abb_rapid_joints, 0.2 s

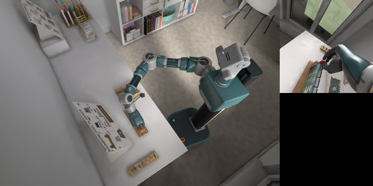R joints 84 34 -85 81 124 -67 -62, 541 -1 916, -7 13 -99, -18 97 14, 11, tips 15 34 124, 24 60 125, 6 60 125, -10 41 61, -22 40 54. Torso joints 628. Base. Camera 633 310 1990, -13 -44 -89, -95 32 -1
MoveAbsJ [83.6,34.5,-85.4,81.2,124.4,-67.4,-61.8], vmax, fine, tool0;
g_MoveTo 10.6;
Set_thumb [15.2,34.4,124.4];
Set_index [23.9,60.2,125.4];
Set_middle [6.4,59.8,125.5];
Set_ring [-10.4,41.3,60.5];
Set_little [-22.0,40.0,54.5];
Set_torso [627.8];
Set_base [0.0,0.0,0.0];

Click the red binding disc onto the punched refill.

MoveAbsJ [81.4,37.7,-82.7,85.8,123.2,-63.5,-67.5], vmax, fine, tool0;
g_MoveTo 11.2;
Set_thumb [15.2,33.4,124.3];
Set_index [23.9,60.2,125.3];
Set_middle [6.4,59.7,125.5];
Set_ring [-10.4,41.6,62.7];
Set_little [-21.2,39.2,57.3];
Set_base [0.0,-0.1,0.0];
